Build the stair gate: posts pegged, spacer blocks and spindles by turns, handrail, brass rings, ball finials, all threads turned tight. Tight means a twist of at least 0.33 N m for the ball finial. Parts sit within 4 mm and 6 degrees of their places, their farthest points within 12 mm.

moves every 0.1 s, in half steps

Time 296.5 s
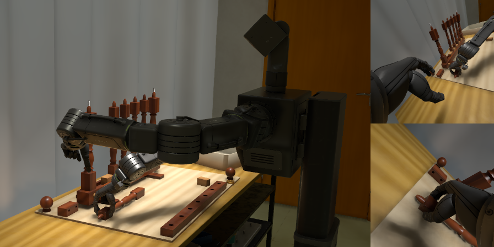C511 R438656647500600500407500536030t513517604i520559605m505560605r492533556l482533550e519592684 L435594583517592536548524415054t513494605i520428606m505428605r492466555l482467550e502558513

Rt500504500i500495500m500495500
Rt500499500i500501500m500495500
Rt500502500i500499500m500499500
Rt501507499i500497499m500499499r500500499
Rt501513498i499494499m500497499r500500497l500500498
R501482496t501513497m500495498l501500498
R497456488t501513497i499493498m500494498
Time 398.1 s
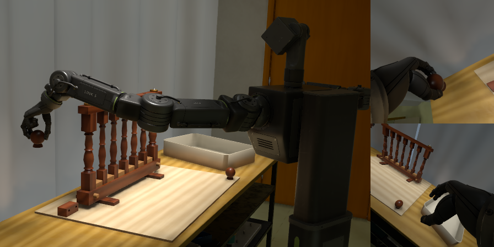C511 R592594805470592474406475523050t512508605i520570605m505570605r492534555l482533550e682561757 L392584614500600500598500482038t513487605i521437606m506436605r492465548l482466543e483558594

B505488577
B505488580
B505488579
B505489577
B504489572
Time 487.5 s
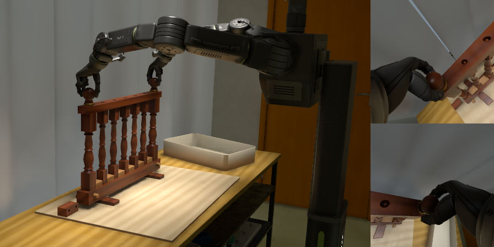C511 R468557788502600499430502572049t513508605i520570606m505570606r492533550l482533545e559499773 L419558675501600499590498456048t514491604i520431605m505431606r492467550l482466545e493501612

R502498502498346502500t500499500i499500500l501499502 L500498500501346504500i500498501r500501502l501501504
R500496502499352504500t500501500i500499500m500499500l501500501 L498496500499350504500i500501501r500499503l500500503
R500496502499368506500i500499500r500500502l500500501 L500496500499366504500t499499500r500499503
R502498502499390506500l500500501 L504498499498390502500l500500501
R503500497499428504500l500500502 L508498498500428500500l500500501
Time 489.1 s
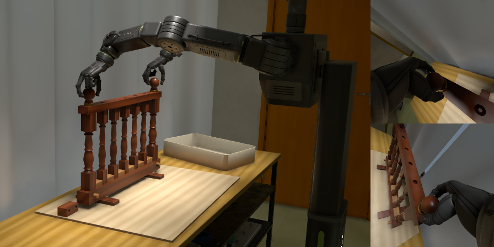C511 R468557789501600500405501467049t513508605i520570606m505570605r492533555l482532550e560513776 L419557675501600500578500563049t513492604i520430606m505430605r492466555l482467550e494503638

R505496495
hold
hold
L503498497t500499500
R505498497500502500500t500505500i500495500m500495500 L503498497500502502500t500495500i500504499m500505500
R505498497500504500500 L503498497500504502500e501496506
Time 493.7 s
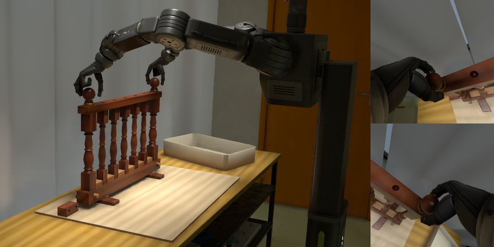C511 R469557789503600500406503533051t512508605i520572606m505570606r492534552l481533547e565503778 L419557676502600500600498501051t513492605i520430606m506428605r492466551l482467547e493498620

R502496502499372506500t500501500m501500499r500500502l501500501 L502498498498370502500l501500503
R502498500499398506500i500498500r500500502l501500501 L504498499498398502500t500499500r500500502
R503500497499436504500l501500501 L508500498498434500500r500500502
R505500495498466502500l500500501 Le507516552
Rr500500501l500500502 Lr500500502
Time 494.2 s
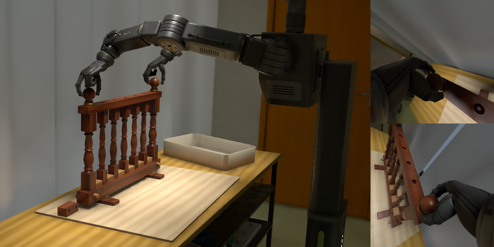C511 R468557790500600500405500469049t512508605i520570605m506570605r492534555l482533549e561513777 L419557676500600500579500562049t513492605i520430606m506430605r492466554l482467550e494502637

hold
L505498497
hold
hold
hold
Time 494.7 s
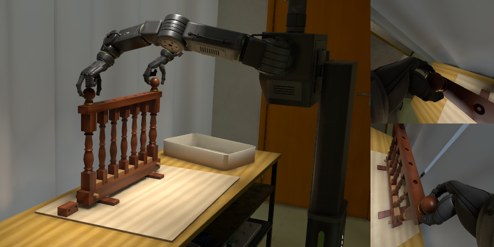C511 R468557789500600500405500468049t512509605i520570605m506570605r492534556l482533550e561513777 L419557676500600500578500563049t513491605i520430606m506430605r492466556l482467550e494501639

R503498497
R501500496 L501500496
L499502494
hold
R501500496
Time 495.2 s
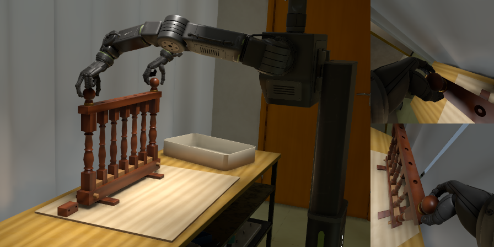C511 R468557789500600500405500468049t512509605i520570605m506570605r492534556l482533550e560513776 L418557675500600500578500563049t513491605i520430606m506430605r492466556l482467550e494502639

hold
hold
hold
R505498497500502500500t500502500i500498500m499498500 L505498497500502500500t500498500i500502500m500502500
R505498497500504500500t500504500i500495500m499495500 L503498497500504500500t500495500i500504500m500505500
R505498497500506500500t500504500i500495500 L503498497500506500500i500504500
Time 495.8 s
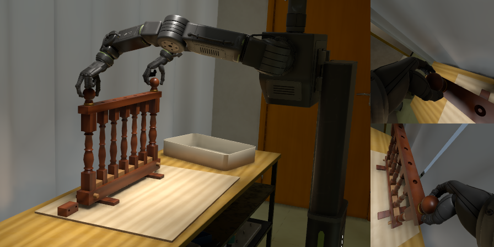C511 R468558789501600500405500469044t512511605i520567605m505568605r492534556l482533550e560513776 L418557676501600500579500562044t513489605i520433606m506433605r492466556l482467550e494502639

R503498497500512500500t500505500i500495500m500495500 L503498497500510502500t500496500i500505500m500505500
R503498497500534500500t500504500i500501500m500495500 L503498497500534502500t500501500i500505500m500505500
R505496497502562500500t500501500m501500500e529468518 L503498497500562500500i500506500m500499500
R505498497502598500500t501510498i499494499m500496499r500500499l500500499 L505498497500598500500t500495499i500503499m500502499
R507496492500622502500t502521495i499488498m500491497r500500497l501500498e507426494 L507498496502624500500t501481497i499506499m500507498r500500498l500500499e495490391
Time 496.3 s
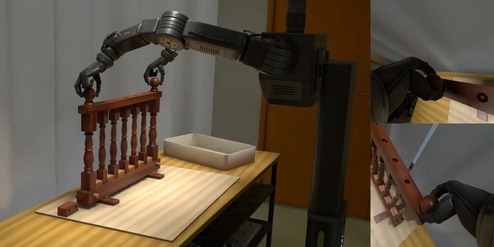C511 R468558790502600500400502505038t512515604i520566605m505565605r492534555l482533550e564509779 L418558676500600499595500530039t513488604i520438605m506435605r492466556l482467550e493499630

R505498493500640502500t503529492i499484497m499485496e481426467 L507498494502642500500t502472493i498512497m499513496l500500498
R503496493501650504500i499484497l501500498 L505498495502650500500t501471492i498514497m499514496r500500497
R502494498503654503500t505528492i498482497m500485496r500500498l501500498e429476429 L501496494502652502500t500472492i498516496m499517495l501500498
R500494500503654503500t505528491i498482496r500500498 L499494494502650502500i499516496m500517495r500500498l501500498
R502494500504640501500r500500498l500500498e406524400 L499494496505638503500r500500498
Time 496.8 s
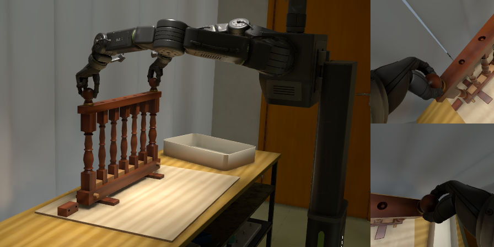C511 R468558789500600499451501587034t512516604i521563605m506562605r492534552l483533547e557499771 L419558675501600498576497435033t515484604i520440605m504437605r492466552l483467547e492505612

R504494499502620502500r500500498l500500498 L499494496505620503500t500472491r500500498l500500498
R505494497502584500500 L503494497505584503500
Rt503526492i497486497m499489496r500500498l500500498 L505494497504548501500t499472491r500500498l500500498
R510494498t503524493i497487497m499491497r500501498
Rt503522494i498488498m499492497l500501499
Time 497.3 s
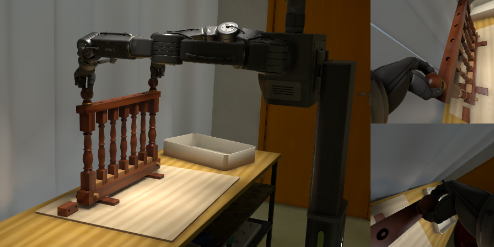C511 R467558789500600499494501600034t513516604i520563605m505561605r492534549l482533544e546503758 L418558675500600500539500408033t515483604i521440605m505436605r492466550l482467545e491513616

Rl500501499 Lt498473492r500499498l500499499
Rt503526493i498486497m500490497r500501499
Rt503528491i498484496m500489496l500501499
Rt504530490m500488496
Rt503526493i498486497m500490497 Lt498477493i498513496m500515495r500499499l500499499
R508494498500498502500t501511498i499494499m500496499 L507494496500496500500t499490498i499505499m500506499
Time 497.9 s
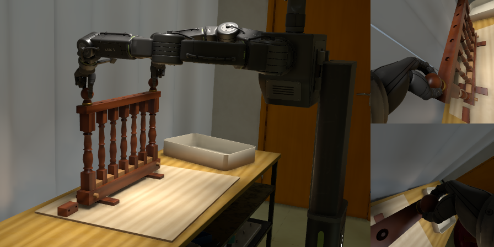C511 R467558789500600500495500600034t513516604i521563605m505561605r492535548l482535543e545504757 L418558675500600500538500408033t514484604i521440605m505436605r492465547l482465543e491513617

R508494498500490502500t500499500i500501500m500501500l500499500 L507494496500488500500t500501500i500499500m500499500r500501500l500500501
R508494498500468500500t500499500i500501500m500501500 L507494496500466500500i500499500r500501501l500501501
R508494498500442500500t500499500i500502500m500502500e536474545 L507494496500440500500t500501500i500499500m500499500
R508494498500408500500t500499500i500502500m500502500 L507494496500408500500t500502500i500498500m500499500
R507496496498382500500t500496500i500504500m500505500r500500501l500500501 L506496499502382500500t501504500i500496500m500496500e510436490
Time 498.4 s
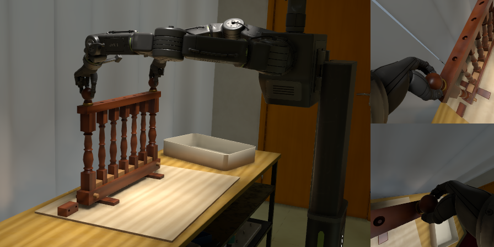C511 R468558789501600500462500592041t513512605i521567605m505564605r492535548l482534543e551499764 L418558675501600498568498427041t513488604i521435606m505433606r492466548l482466544e492510611

R505498497498362500500t499494500i499506500m500508500r500498502 L506498501502362502500t500507500i499492500m500493500r500500503l500500502
R503498497498352500500t499495500i499504500m500507500r500499505l501499504 L505498503502352502500t500505500i498493500m500496500r500501503l500500503
R504498499498348502500t500498500m501505500r500499504 L502496502501348504500t499502500i499497500m500499500r500500506l500501502
R502496502499348504500i500499500m501501500l500501504 L498496500499348504500m500502500l501502503
R501496504499360504500t500501500m500499500r500500502l500501503 L500496500499358504500l501501503
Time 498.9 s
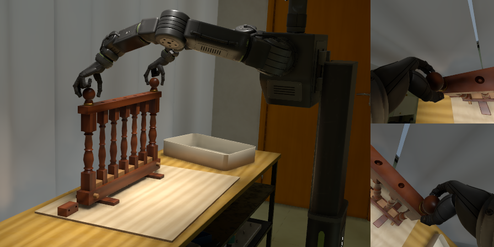C511 R468557788503600500402503517051t513508605i520571605m506572605r492534552l482533548e564504778 L418558675501600500599499517050t513492604i520429606m505429606r492466554l482467547e493499621

R501496504499378506500m500498500 L502496500499374504500l500500501
R502498500497410505500i500499500r500500502l500499502 L506498499498408502500r500500501l500500501
R503500495499446504500 L508500498500446500500l500500501
Rr500500502
Ll500500501
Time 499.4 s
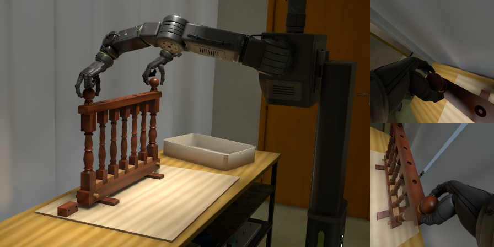C511 R467558789500600500405500469049t513508605i520570605m505570605r492534555l482533550e561513776 L418557675500600500578500562050t513492604i520429606m505430606r492466555l482467549e494502637

R507496494500498500500
R505498497
hold
hold
R503498497500502500500t500503500i500497500m500496500 Lt500496500i500503500m500504500
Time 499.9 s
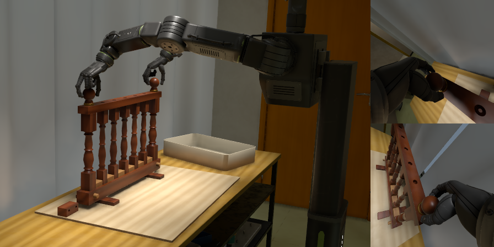C511 R468558789500600500405500469049t513508605i520570605m505570605r492534556l482533550e560513776 L419558675500600500578500562050t513492604i520430606m505430606r492466555l482467550e494503638

R505498497500504500500t500505500i500495500m500495500 L503498497500504500500t500495500i500505500m500505500
R505498497500506500500m500495500 L503498495500506500500t500495500m500506500
R505498497500512500500t500504500i500495500m500499500e500492500 L503498497500512500500t500496500i500505500m500506500
R503498497500534500500t500504500i500495500 L503498497500534500500t500501500i500505500m500506500e498486472
R503496497500562500500t500501500i499500500 L503498497500562500500i500506500m500501499
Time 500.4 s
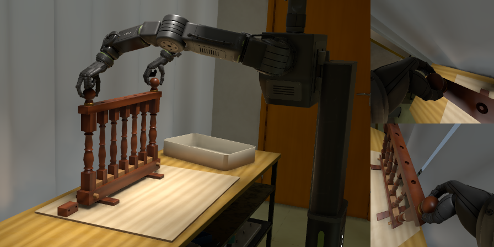C511 R468558789501600500402501479040t512513605i520565606m505567606r492534556l482533550e562512777 L418558675500600500584500554040t513489605i520437606m505437606r492466555l482467550e493502636

R505498497502596500500t501510498i499495499m500494498r500500499l501500499 L505498495500596500500t500494499i500502499m500503498
R507498494500622500500t502521495i499489498m500488497r500500497l501500498 L507498496500622500500t500480497i499506499m500507498r499500498l500499499
R505498493500640502500t503529491i499484496m499485495e479430468 L507498496502640500500t501470492i499510497m500513496l501500498
R503494493501650504500t503527492m499486496l501500498 L505496497502650500500t501470492i498514497m500514496r500500497
R502494498503652503500t504528491i498483496m499484496r500500498l500500498e429474427 L503494495502652502500t501471491i498516496m500517494l501500498
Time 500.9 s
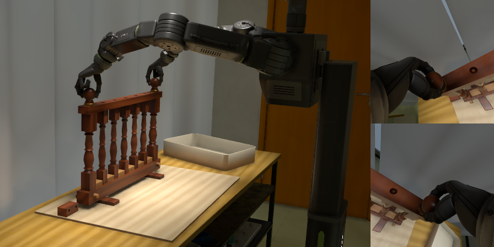C511 R468558788502600499420502560034t512517604i521563605m505564605r492533553l483533548e563500776 L419558675502600498596498471034t514484604i520437605m505437605r492466553l482467548e492501616

R500492502503652503500m500485496r500500498 L499494496503652503500r500500498l501500498
R502494502504638501500r500500498l500500498 L499494496505638503500r500500498
R504492499502620502500r500500498 L500492498505618503500r500500498l500500498
R507494496502584502500 L504494499506582501500
R510492498502548502500t504529491r500500498l500501498 L508492498504548501500t499472491i498516496m500516495r500500498l500500498
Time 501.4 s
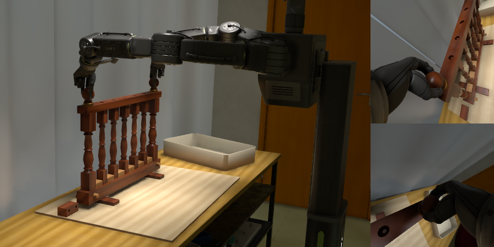C511 R467558789500600499490501599034t512516604i521562605m506563605r492533550l482533545e548503760 L417558675500600499544499410034t515484604i520437605m505438605r492466550l482467545e491513614

hold
L512492499
R510494498500502500500t505529491r499501499l500501499 Lt498472491r500499498l500499499
hold
hold
hold
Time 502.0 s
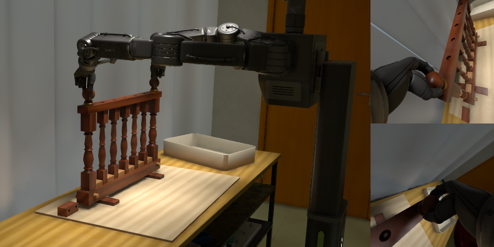C511 R467558789500600499495501600034t512516604i521562605m506563605r491534548l482535543e546504758 L418558675500600500539500408034t515484604i520437605m505438605r492465548l482466543e491514616

Rt506529490i497484496r500501499l500501499
R510492500 L510492500t498472491i499516496r499499499l500499499
R512490499e498496492 L512488499
L513488501
R512490499
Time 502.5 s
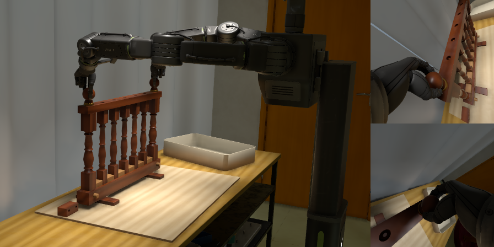C511 R467558789500600499495501600034t513516604i521563605m506563605r492535547l482536543e546503758 L418558675500600500539500408034t513484604i521438605m505438606r491465547l482465543e491514615

hold
hold
hold
R510490500500496500500t503519495i498489498m500491497r500501500 L510488500500496500500t499481496i498510498m500511497
R510490500500488500500t501505500i499497500m500498500r500501500 L510488500500488500500t500495500i500502500m500503500e503490503
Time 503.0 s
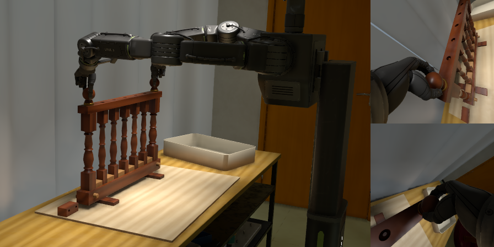C511 R468558789500600499494501600035t513516604i521563605m506564605r492535547l482536542e547502758 L418558675500600500540500408035t513485604i521438605m505438606r491465547l482465543e491513615

R510490500500464502500t500499500i500501500m500501500r500499500 L510488500500464500500t500501500i500499500m500499500e503478487
R510492500500436502500t500499500i500501500m500501500r500499500 L510490500500436500500i500499500
R508494500500402502500t499500499i500501499m500502499 L510492500500402500500t501500499i500498499m500498499
R508496500500376500500t499500500i500501500m500502500 L509496502500378500500t501500499i500498499m500499499
R506500499500358500500t499494500i500505500m500506500r500500502l500499501e574510578 L507498503500360502500t501505500i499494500m500496499r500500501l500500501e506432536
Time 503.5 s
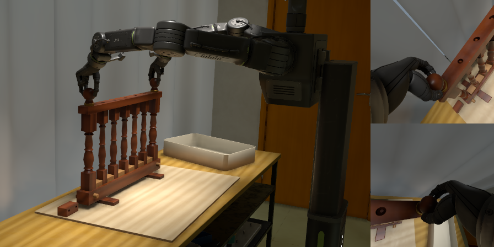C511 R468557789501600500443501582042t513512604i521567605m505567605r492535547l482535542e556498769 L419557675501600499582498443042t513488604i521434605m505433606r491465547l482465543e492506610

R504502499498350500500t499494500i499506500r500499503l500498504 L502500502500350502500i499493500m500495499r500501505l500502504
R502500500498348502500t499496500m500503500r500499506l500499503 L500500500501346504500t500504500i499496500r500501504l500501503
R502498502498350502500i499501500m500499500l501499505 L498498498501348504500t500501500i499500500l501502503e503486624
R503498503499364504500t500501500i500498500 L500496498499362504500t500499500r500500502l501500504
R502498502499382504500r500500502 L504496499498382502500m500501500
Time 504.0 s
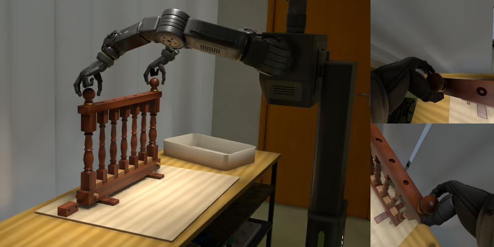C511 R468557789502600500400502496051t512508604i520571605m505570606r492534553l482533548e565507779 L419557675501600500592499538050t513492604i520430605m505428605r491466552l482467548e493498627

R503500497497416505500r500500502l500499502 L508498498498418502500m500502500r500500502
R503500495499452504500l500500501 L508500498498452500500r500500502
Rl500500501
Lr500500502
Ll500501501
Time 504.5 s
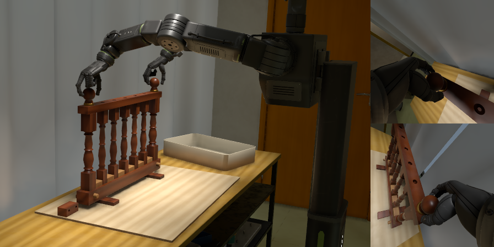C511 R468557789500600500405500468049t513508604i520570605m505570606r492534555l482533550e561513777 L419557676500600500578500562049t513491604i520430605m505430605r491466554l482467549e494501638

hold
Rt500505500i500496500 L503500497500502500500t500495500i500505500m500504500
R503498497500502500500i500495500 Lm500505500
R505498497500504500500t500505500i500495500 L503498497500506500500t500495500i500505500m500502500
R505498497500506500500t500504500i500501500 L505498497500506500500t500496500i500499500m500499500
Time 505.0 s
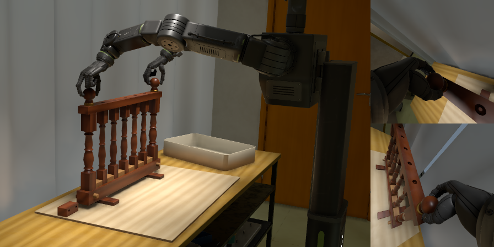C511 R468557789500600500405500469043t513513604i520567605m505570606r492534555l482533550e561513777 L419557675500600499579500561042t513487604i520433605m505432605r491466555l482468550e494501638

R505498497500518500500t500504500 L506498499500518500500t500501500i501500500m500501500
R506498499500542500500t500504500e517478513 L506498499500542500500t500491499i500505500m500506499r500500499l500499499
R503498497500572500500t500504500 L504498499502572500500t501480496i499512499m500511498r500500498l501500498
R505498495500604500500t500503500i499497500m500497500 L503498497502606500500t502471491i498516497m500515496e495480403
R505498493500628500500t502514497i499491499m500492498r500501498l500500499 L505498497502628500500t502472492m500515496r500500498l501500498
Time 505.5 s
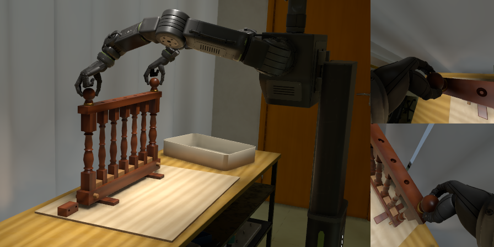C511 R468557789502600500401502510041t512516605i520569605m506569606r492534555l482533550e565508779 L419557676500600499597500524038t513484604i520433605m505433605r492466553l482467549e493498628

R503498495500644502500t503524493i498485498m499486496r500500497l500500498 L505500497502644500500i499517497m500516496r500500498l501500498
R502496498501652504500t504527491i498484498m499485496 L506500499502650500500t502472491r500500498
R500494502503654503500t505528491i498484497m499484496r500500498l501500498 L504500499502652502500r500500498l500500498
R501494504505650503500i498484497r500500498l501501498 L502498500502648502500t501471491r500500498l500500498
R503492505504634501500t508528490i498485497r500500498 L500498500503632503500
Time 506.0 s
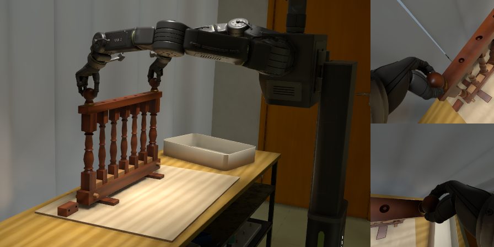C511 R468558788501600499455501589035t507518604i521564605m505566605r492534551l483534547e556499770 L419557675502600498572498431037t518484604i520434605m504435605r492466551l482467546e492505611

R505492505504612501500t510529490r500500498l500500498 L503498503505610503500t496472491r500500498l500500498
R507498505500500500500 L509496504500500500500
Rt513529490r500500498l500500498 Lt491472491m501513496r500499498l500499498
hold
hold
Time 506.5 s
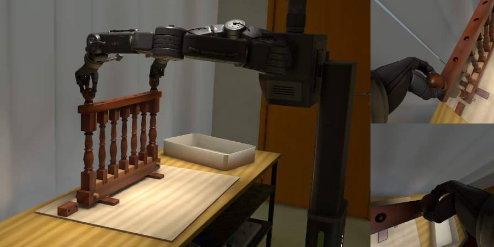C511 R468558789501600499464501593034t512518604i521565605m505563605r492534549l482534544e553500766 L419557675501600498565498424037t514484604i520434605m504434605r492465548l482466543e492509612

Rt508530489m500490497r500501499l500501499
Rt506528490m500491497 Lt497474492i499515497r500499499l500499500
R504496499498498500500t503514497i499493499m500495499 L504496501500498500500t498487497i499507499m501508498
R506496499498492500500t500499500i500499500m500499500r500499501l500499501 L506496501500492502500t500501500i499500500m499500500r500501500l500501500
R504494499498478500500t500499500i500501500m500501500 L504498499500478502500i500499500m500499500r500501501l500501500
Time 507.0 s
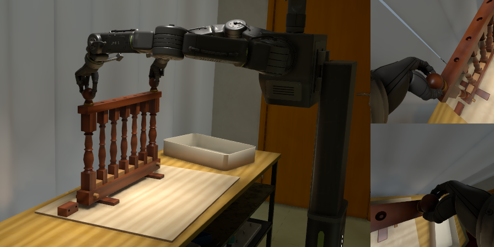C511 R468558789501600499461501592036t512516604i521566605m504564605r492534549l482534544e554500767 L419557675502600499568498427040t513486604i520434606m504433605r492465548l482466543e492508611

R500492498500460500500t500499500i500501500m500502500e513496513 L500502498498456502500t500501500i500498500m500498500
R497494497500438500500t500499500i500502500m500502500 L498504498498428500500t500501500i500498500m500498500e503464522
R498494498500416500500t500498500i500503500m500503500 L498502498500404500500t500502500i500496500m500497500
R502496498498410500500t500492500i500506500m501506500r500500502l500500501 L500498500500386500500t500507500i500495500m500496500r500500502l500500502
R504496501498416502500t500492500i499504500m501506500l500500503 L502498500500376502500i500498500m501498500r500500503
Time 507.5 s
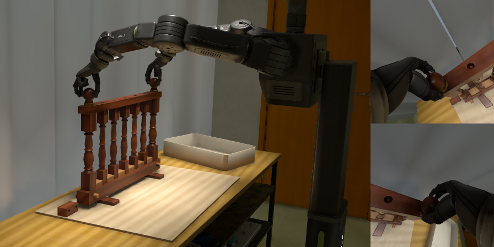C511 R467557788502600499423502564048t512510605i521572605m505570605r492533550l482534545e559500773 L418558675503600499596496474050t513491605i521429606m504429605r492466549l482467544e492502614

R505498503500436502500t500495500i499501500m501504500r500501504 L502496502498372502500i499501500m501501500l501501505
Rt500499500i499497500m501499500r500500503l500500503 L502496500498370502500t499500500r500499504e502500614
Rt500501500m500498500r499500503 L502498500498380502500r500500503
Rm500498500r499500503l501499502 L504498499498396502500t500498500l500500502
Rr500500502l500500501 L506498499498424502500t500499500r500500502
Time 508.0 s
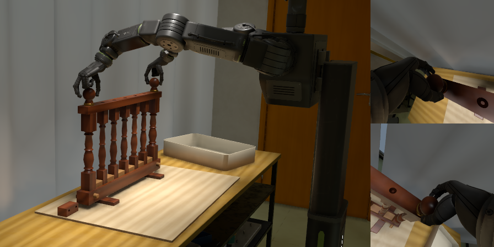C511 R467557789501600500411501546050t512508605i520570605m505571605r491533555l482533549e563502777 L418558675502600501585498552049t512492604i520430606m505430605r492466554l482468549e493501633

L508498498
Rl500500501 L508498498500480500500r500500501
Lr500501501
R503498495 L505500495
hold
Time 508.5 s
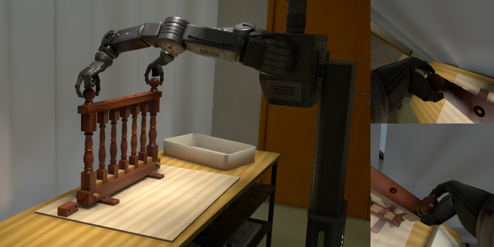C511 R467557789501600500411501546050t512508605i520570605m505570605r492533555l482533550e563502777 L418557676502600501578498563049t513492604i520430606m505430605r492466556l482468550e494503639

hold
hold
R502500498 L503500497
R499502496 L501502496
R499504496 L501504494
R499502496
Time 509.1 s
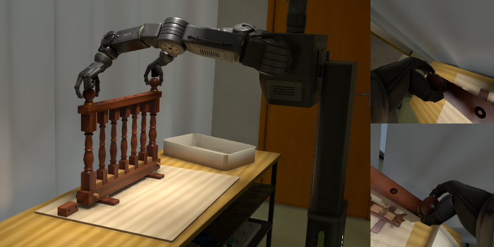C511 R467558789501600500411501546050t512508605i520570605m505570605r492533555l482533550e563503777 L418558675502600501578498563049t513492604i520430606m505430605r492466556l482468550e494504639

hold
hold
L503498497
hold
Lt500497500i500502500m500503500
L503498497500502500500t500495500i500504500m500505500
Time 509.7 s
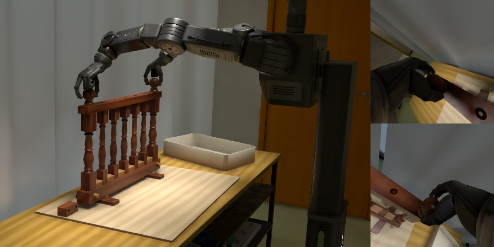C511 R466558789501600500411501546050t512508605i520570605m505570605r492533555l482533550e563503777 L417558675502600501578498563047t513491605i520431606m505431605r492466556l482468550e494504640

L503498497500504500500i500504500m500505500
L503498497500506500500t500501500i500505500m500505500
L503498497500510500500t500501500i500505500m500505500
L503498495500534500500i500505500m500505500e496486470
L503500495500562500500i500506500m500505500
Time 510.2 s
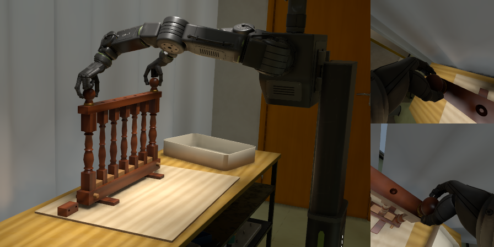C511 R466558789501600500411501546050t512508605i520570605m505570605r492533555l482533550e563503777 L417558675502600501584498554040t513492605i520439606m505439606r492466556l482468550e493503638

L505500495500600500500i500506500m500506500
L505500497502628500500i500506500m500506500e494490389
L505498497502646500500i500506500m501500500
L506496499502654500500t500493500i500504499m500503499
L506496499502654502500t501481497i499509497m500508496r500500498l500499499
